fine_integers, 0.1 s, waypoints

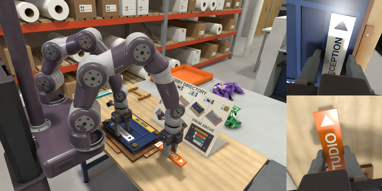R 354 -346 102, 0 0 -100, -100 1 0, 37. L 298 -63 68, 0 0 -100, -100 0 0, 52. Base. Camera -157 -745 714, 58 67 -47, 76 -65 2
35350,-34597,10161,-22124,22290,-6,3702,29794,-6315,6814,22194,-22233,66,5202,0,0,0

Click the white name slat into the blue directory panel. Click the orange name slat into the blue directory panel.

35445,-33940,10158,-22271,22139,2,2702,29856,-6042,7360,22176,-22213,14,5202,-63,-87,0
